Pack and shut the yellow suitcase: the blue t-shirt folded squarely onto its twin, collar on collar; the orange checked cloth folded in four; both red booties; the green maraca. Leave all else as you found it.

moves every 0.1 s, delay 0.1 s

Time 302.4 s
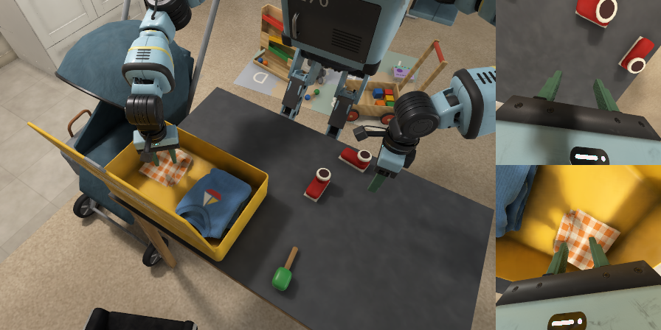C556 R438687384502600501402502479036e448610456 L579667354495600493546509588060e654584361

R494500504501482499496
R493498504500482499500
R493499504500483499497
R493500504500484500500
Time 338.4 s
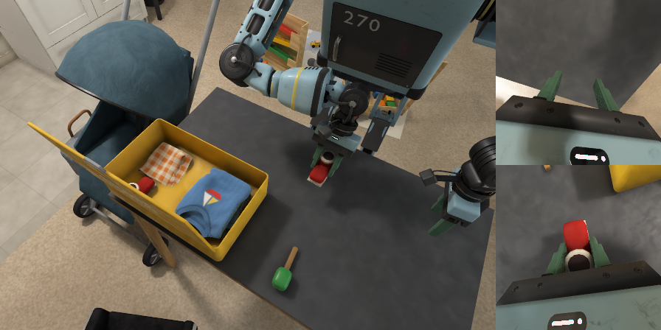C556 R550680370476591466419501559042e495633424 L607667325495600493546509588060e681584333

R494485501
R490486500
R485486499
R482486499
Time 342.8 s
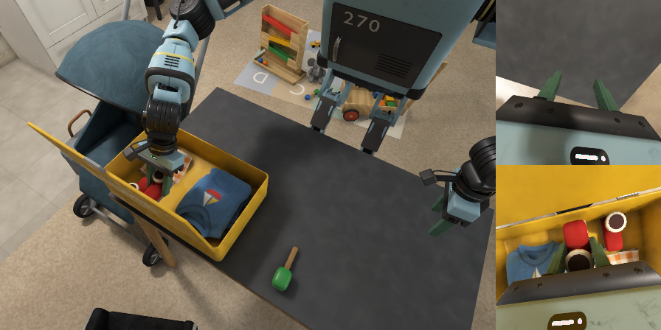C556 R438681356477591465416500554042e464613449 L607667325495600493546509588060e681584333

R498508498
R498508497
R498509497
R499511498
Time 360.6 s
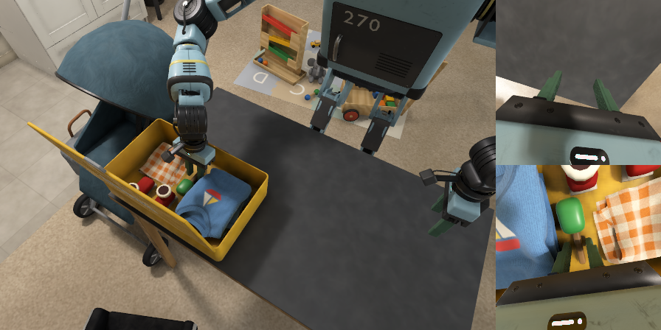C556 R459697377491599487416500554028e464619458 L606667325495600493546509588060e681584333

R502491503
R501486503
R502484503
R502481503
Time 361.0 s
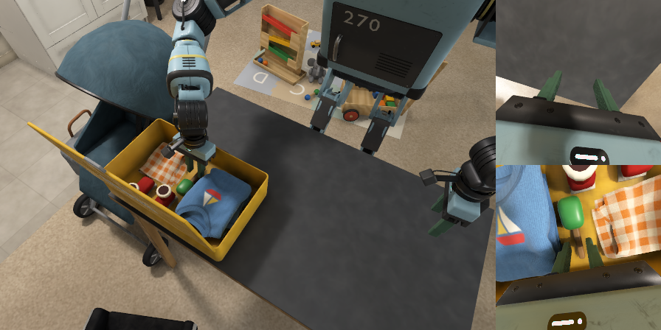C556 R460693378491599487416500554028e463618459 L606667325495600493546509588060e681584333

R501479503
R501476502498500500500
R501474501496500502504
R501471499493500504500e493487513
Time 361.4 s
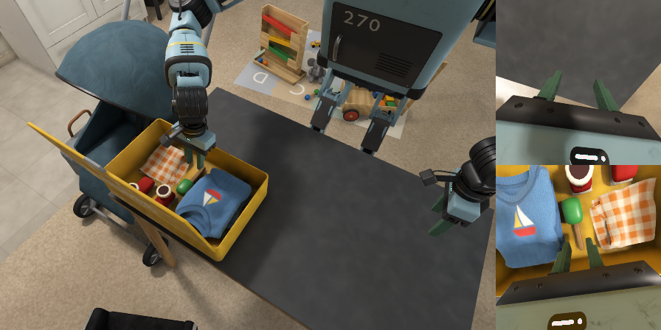C556 R460683380491598485416500554028e461614462 L606667325495600493546509588060e681584333

R501469498490500506504e493486516
R501469498489500507500
R501470497489500506500
R501471496490500506500
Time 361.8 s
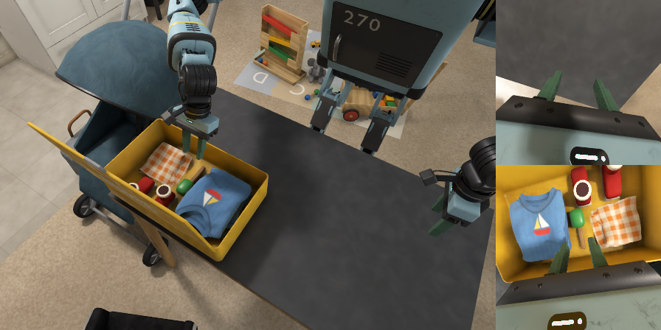C556 R461670379481594471416500554036e459609469 L607667325495600493546509588060e681584333

R501473495491500505504
R501476495493500504500
R501480496494500504500
R500488498
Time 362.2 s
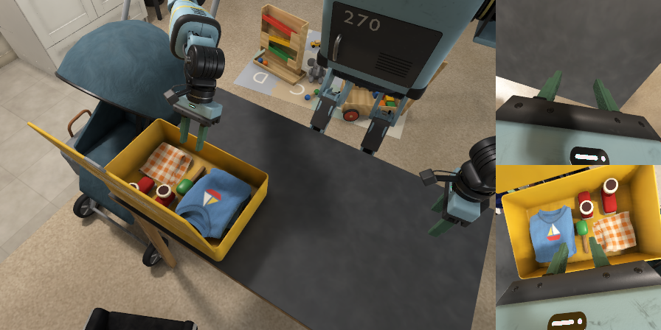C556 R461659377475588460416500554040e457606473 L607667325495600493546509588060e681584333

hold
hold
hold
hold
R499493498500497502500
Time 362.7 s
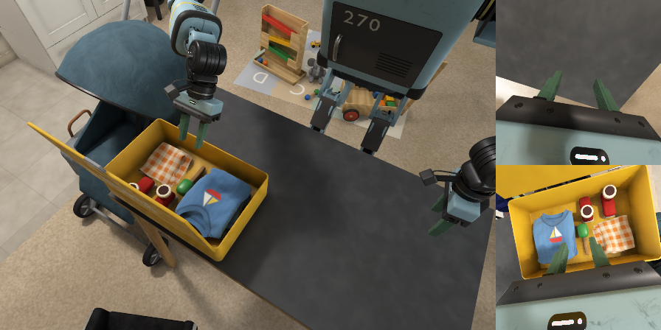C556 R461657377473587458416500554040e457605474 L606667325495600493546509588060e681584333

R497486496501494504500
R496482495501492506500
R497480494502491506500
R496478493502490507500
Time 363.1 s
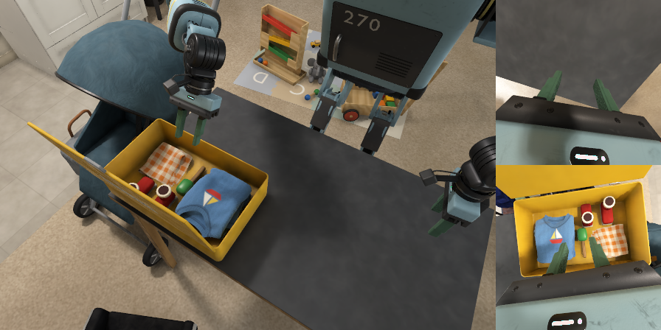C556 R460651375472585457411494546040e457604473 L606667325495600493546509588060e681584333

R495476491502489508503e497488494
R495476491502488508500e497487494
R494474490502487509500
R493474489503486509500
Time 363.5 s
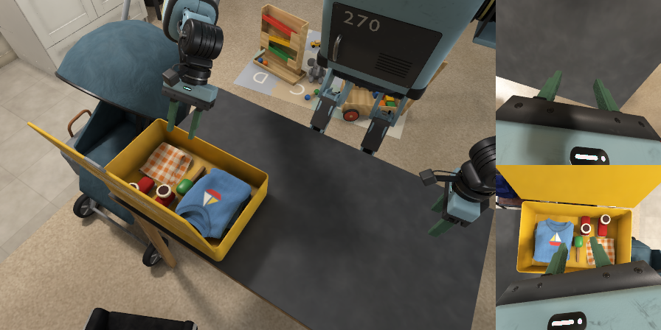C556 R458640371469584454406482530043e456599471 L607667325495600493546509588060e681584333

R493474488503486509500
R493475487503486510500
R493475487502485511500
R492476486502485511500
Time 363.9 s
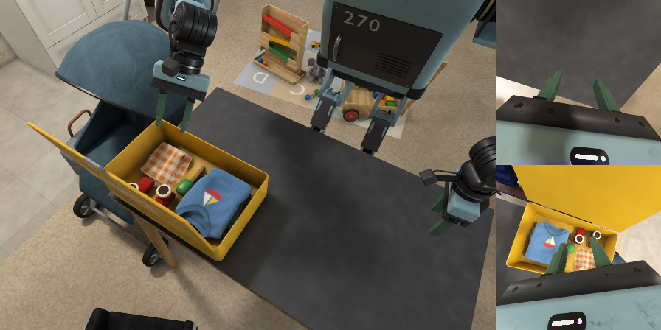C556 R455629366468581451406467508043e455595467 L606667325495600493546509588060e681584333

R491477486503485511500
R491480485504485510500
R491481484505485510500
R491481484505486511500
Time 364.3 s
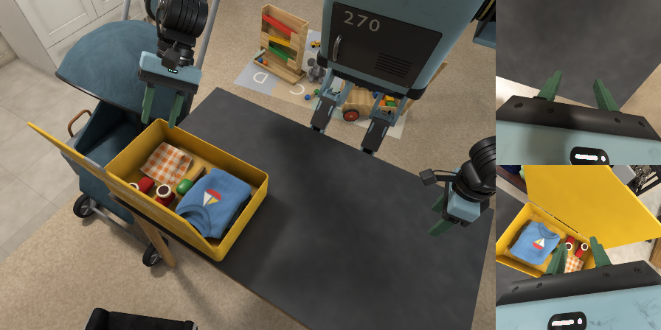C556 R451619360467579448413453484043e455591463 L606667325495600493546509588060e681584333

R491482484505486511500
R490484484505486510500
R490485484505487510500e503488486
R491486484505488509500
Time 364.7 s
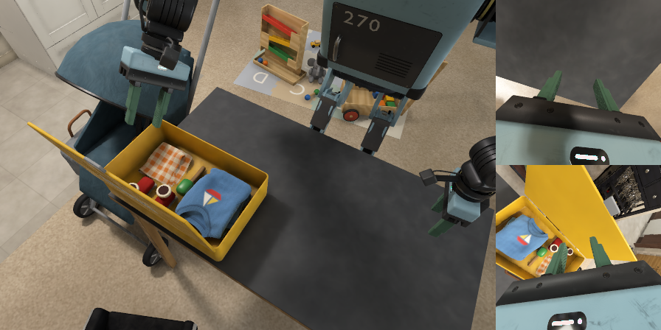C556 R447612353466578447427443463043e456587457 L607667325495600493546509588060e681584333

R491487485505488509500
R491490485504488508500
R491491486503489508500
R492492487503491508500
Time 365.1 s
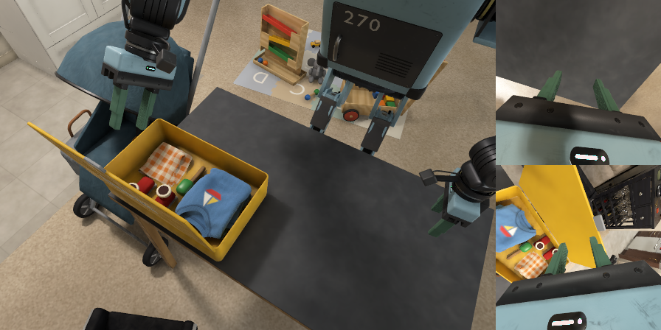C556 R443607346466577446443438447043e458583451 L607667325495600493546509588060e681584333

R493493488504492507500
R494494489503492506500
R495496491502493505500
R497498495
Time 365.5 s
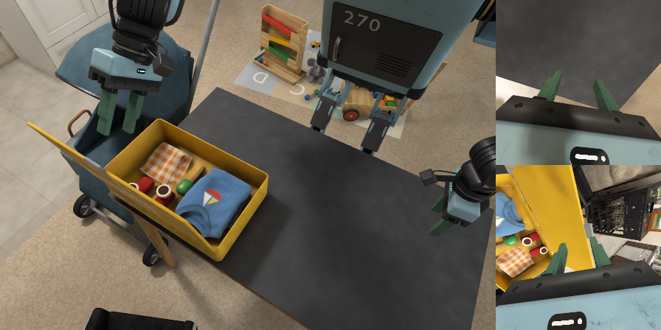C556 R440604341465577446457436437043e459580446 L607667325495600493546509588060e681584333

hold
R500500500500500500500
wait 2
R498501497
R496502493501500500500
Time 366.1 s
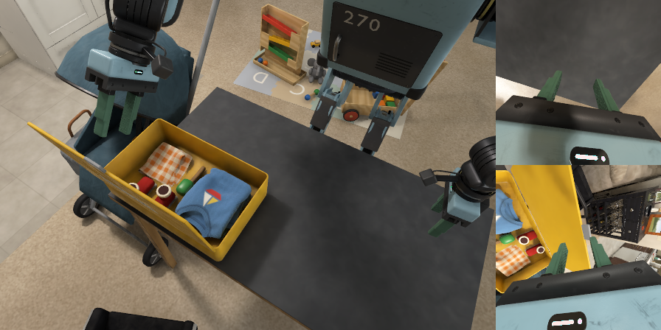C556 R439604340465577446459436436043e460580445 L606667325495600493546509588060e681584333

R494503491
R493503490501500499500
R492504490
R492505490501500500500
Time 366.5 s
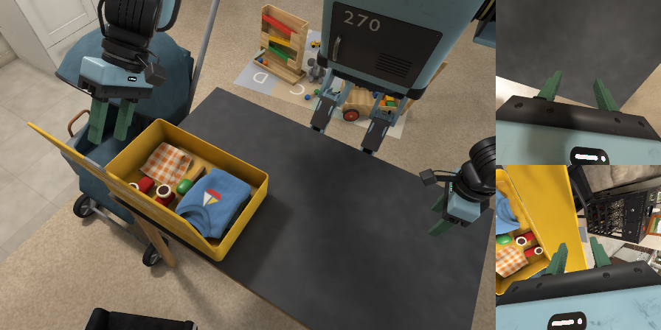C556 R437605337466578447458437435043e461580441 L607667325495600493546509588060e681584333

R492506490501500500500
R493507490501500499500
R495508491
R495508492
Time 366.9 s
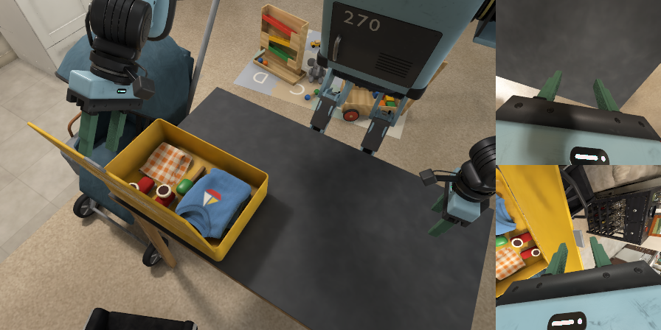C556 R433607332467579448458438434043e464580435 L607667325495600493546509588060e681584333

R495509493
R496509494
R497509495
R497508496
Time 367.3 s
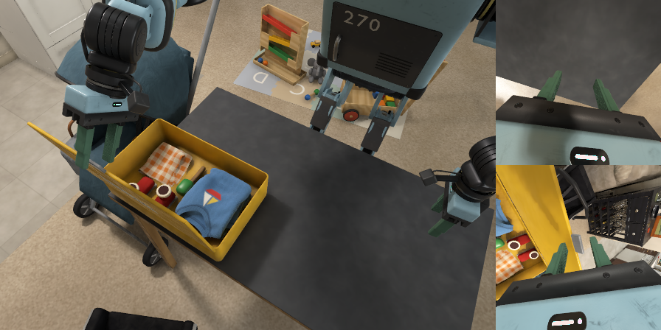C556 R431611329467579448457439434043e466582432 L606667325495600493546509588060e681584333

R498508497
R499507498
R500504499
hold
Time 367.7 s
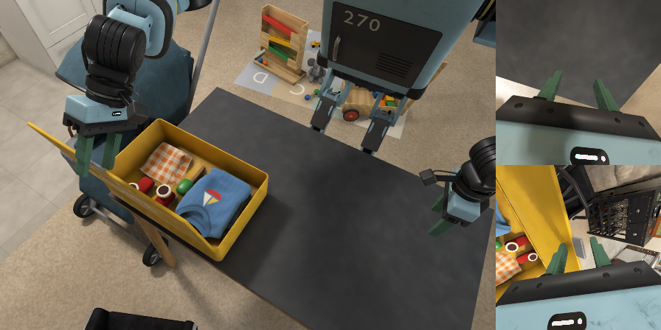C556 R430615328467579448457439434043e467583430 L606667325495600493546509588060e681584333

hold
R500500500
R500500500500500500495
R501499502
R503499505500500500493
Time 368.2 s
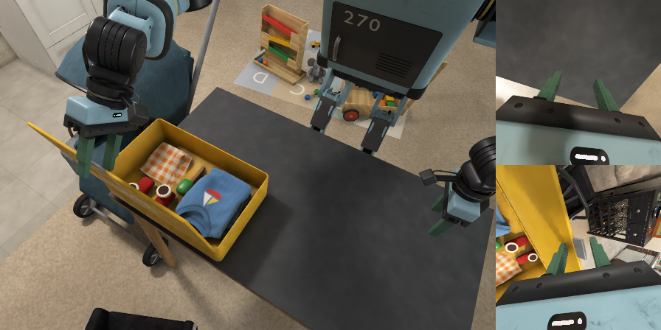C556 R431615328467579448457439434038e467584430 L606667325495600493546509588060e681584333

R505498507e494497510
R506498510
R508498513
R510499516500500500494
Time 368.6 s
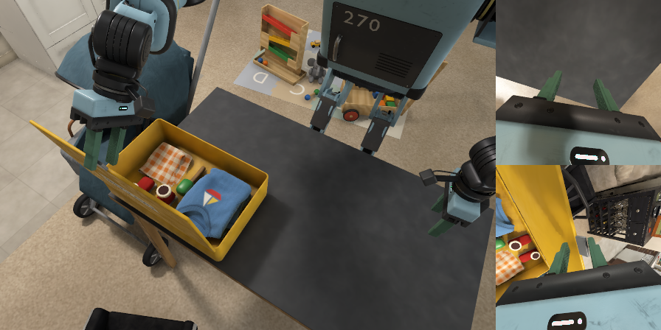C556 R433614331467579448457438434035e465583434 L607667325495600493546509588060e681584333

R511500519
R512501521501500500497
R513502522
R514502522500500499497
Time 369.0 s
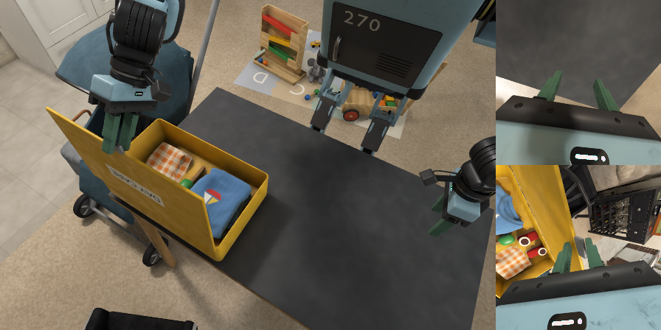C556 R438614340466579448458438434027e460584443 L607667325495600493546509588060e681584333

R513503522
R513504521
R513505521e494499519
R513506521501500500497
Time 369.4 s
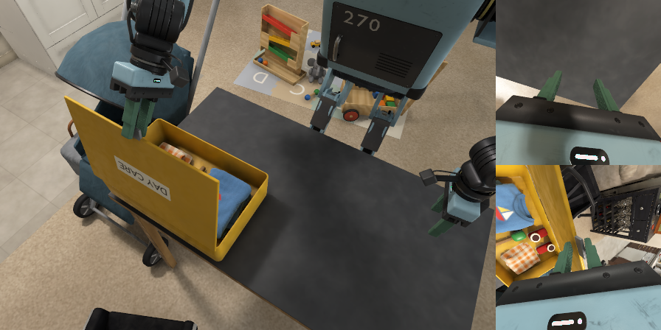C556 R444615349467578448457438434024e457585452 L606667325495600493546509588060e681584333

R513507521
R513509520
R513510520
R512511520
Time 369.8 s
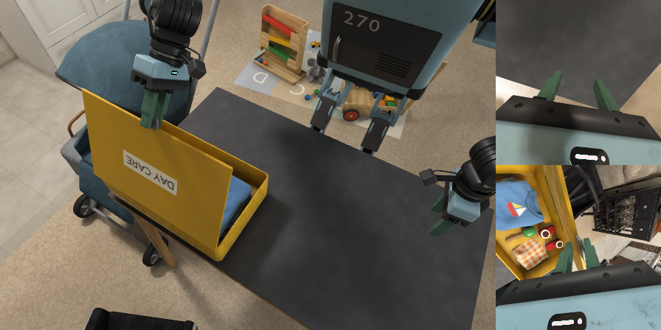C556 R450618358466579448457438434021e455586461 L606667325495600493546509588060e681584333

R512511519499499500500
R512512519497499501500
R512513519496500502500
R511515518496500502500
